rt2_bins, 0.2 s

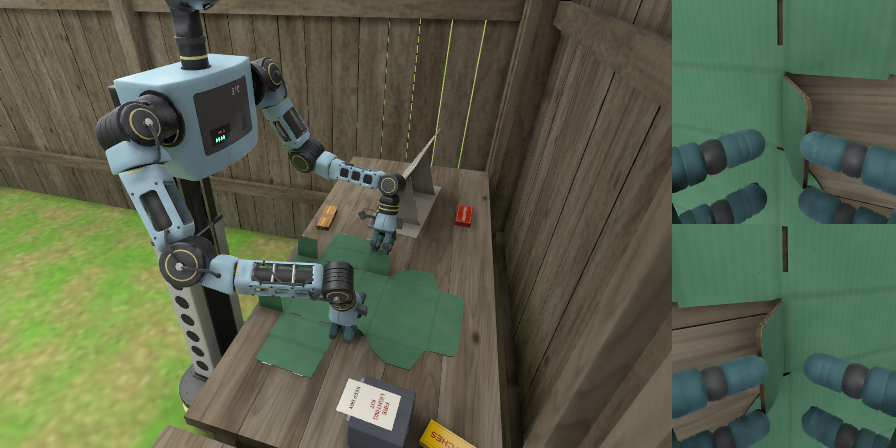R 487 -120 64, -1 36 -93, -3 93 36, 18, tips 19 -16 107, 19 18 109, -19 18 109, -19 -16 107. L 479 177 63, 2 -36 -93, -3 93 -36, 18, tips 19 16 107, 19 -18 109, -19 -18 109, -19 16 107. Base. Camera 715 -742 808, -32 76 -56, 92 39 -1

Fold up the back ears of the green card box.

0 128 149 131 128 128 128 216 128 128 128 128 128 128 128 128 128 128 128 128 129 107 130 128 128 128 217 128 128 128 128 128 128 128 128 128 128 127 128 128 128 128
